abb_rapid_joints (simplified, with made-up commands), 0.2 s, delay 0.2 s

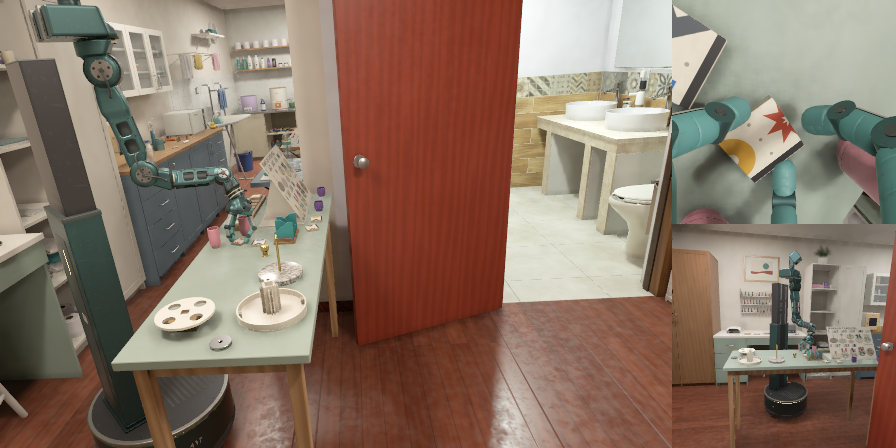R joints 25 2 84 -26 -64 -163, 332 -205 22, -35 -13 -93, -72 67 18, 44, tips 0 -34 152, 20 11 150, -30 17 152. Torso joints 824. Base. Camera -419 -1558 601, 64 69 -34, 71 -70 -7
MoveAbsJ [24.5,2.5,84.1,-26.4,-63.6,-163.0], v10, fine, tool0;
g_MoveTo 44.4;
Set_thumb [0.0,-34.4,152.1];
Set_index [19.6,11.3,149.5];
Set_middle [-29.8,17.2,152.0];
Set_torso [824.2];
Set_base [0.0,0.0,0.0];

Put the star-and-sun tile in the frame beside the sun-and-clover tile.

MoveAbsJ [26.7,0.3,94.1,-24.1,-67.8,-166.5], v200, fine, tool0;
g_MoveTo 27.2;
Set_thumb [0.0,-25.2,149.5];
Set_index [16.0,9.3,147.9];
Set_middle [-18.0,10.3,148.1];
